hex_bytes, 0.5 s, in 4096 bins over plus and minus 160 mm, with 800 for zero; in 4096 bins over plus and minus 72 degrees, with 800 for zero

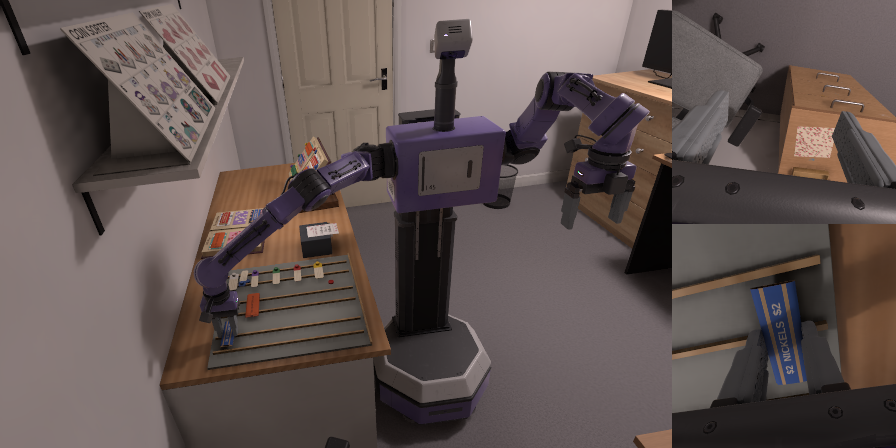R -377 848 883, 0 100 0, -100 0 -8, 32. L 497 474 760, 0 100 0, 99 0 10, 94. Base. Camera 884, -4 51 86, 100 8 0

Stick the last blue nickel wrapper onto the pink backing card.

45E8506377FD803534AEA800800800800800800000800800800
